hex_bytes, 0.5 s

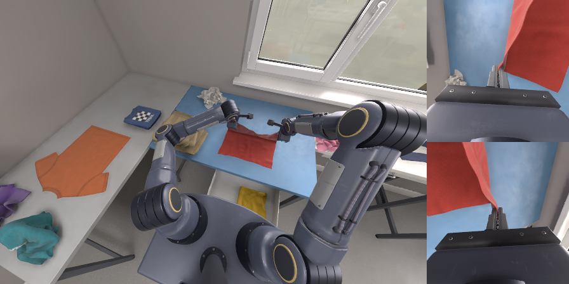R 372 637 484, 15 87 46, 27 -49 83, 2. L 133 638 563, 27 86 42, -21 48 -85, 2. Base. Camera 1555, 0 83 56, 100 0 0

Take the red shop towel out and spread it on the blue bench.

7F95DC79F71083581AFFC7DFA2379C8AD8017FCFFF800800800
